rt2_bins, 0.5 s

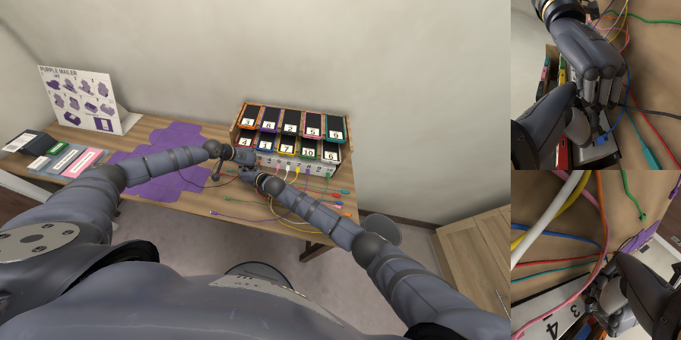R 554 151 48, 93 32 -21, -38 76 -53, 0, tips 21 44 81, 17 46 124, 6 43 74, -10 41 66, -22 38 59. L 580 158 40, 55 -1 -84, -3 100 -4, 4, tips 15 -33 106, 18 -61 107, 7 -45 63, -10 -43 57, -22 -41 51. Base. Head 14 55. Camera 118 17 666, 56 14 -82, 24 -97 0

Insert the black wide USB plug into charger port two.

0 131 128 129 128 128 128 255 128 128 128 128 129 129 128 128 128 128 128 128 128 128 128 128 128 128 128 128 128 254 128 128 128 128 128 128 128 128 129 128 128 128 128 128 128 128 128 128 128 128
